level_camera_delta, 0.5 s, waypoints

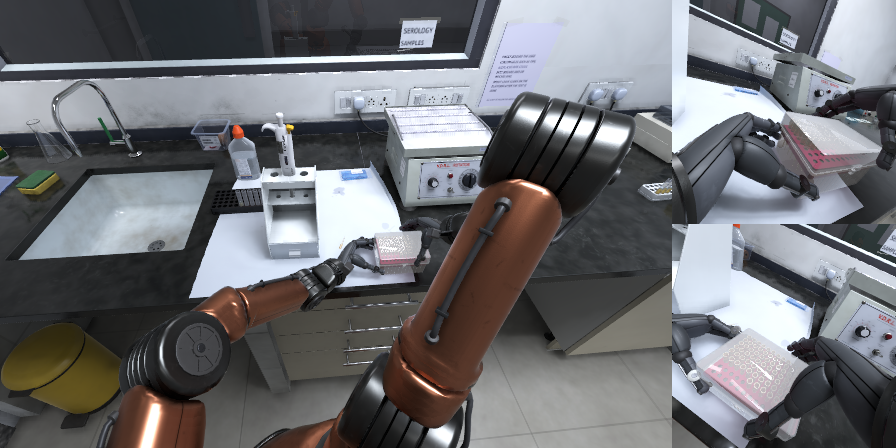R 182 551 481, -45 89 -6, -12 0 99, 81, tips 13 -19 98, 17 96 100, 3 96 102, -11 96 99. L 104 584 474, 93 34 13, 10 10 -99, 80, tips 13 7 104, 18 -87 105, 4 -82 106, -11 -78 102. Camera 613, 0 70 71, 100 0 0

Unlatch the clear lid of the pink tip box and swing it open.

R506482499512501514500t500502501i500499500m500500500r500500500 L500501500500500500485t501452497i501526503m500517498r500500500
